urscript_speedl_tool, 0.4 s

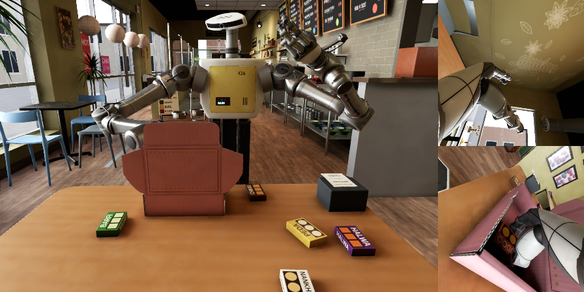R -154 421 829, 2 94 -34, 100 -1 3, 53, tips 13 17 134, 26 86 135, 7 86 135, -11 46 60. L 181 -119 795, -72 -69 -3, 26 -32 91, 104, tips 9 10 133, 26 -112 135, 7 -113 135, -11 -44 72. Base. Camera 1193, 0 28 96, 100 0 0

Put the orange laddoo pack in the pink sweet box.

speedl(in_tool([0.000, 0.000, 0.000, 0.00, 0.00, 0.00]), a=5) # right
rq_move(161) # right
set_thumb([0.000, 0.000, 0.000]) # right
set_index([0.000, 0.000, 0.000]) # right
set_middle([0.000, 0.000, 0.000]) # right
set_ring([0.000, 0.000, 0.000]) # right
speedl(in_tool([0.173, -0.176, -0.087, 0.05, 1.89, -1.37]), a=5) # left
rq_move(0) # left
set_thumb([0.000, 0.000, 0.000]) # left
set_index([0.000, 0.000, 0.000]) # left
set_middle([0.000, 0.000, 0.000]) # left
set_ring([0.000, 0.000, 0.000]) # left
set_base([0.000, 0.000, 0.000])
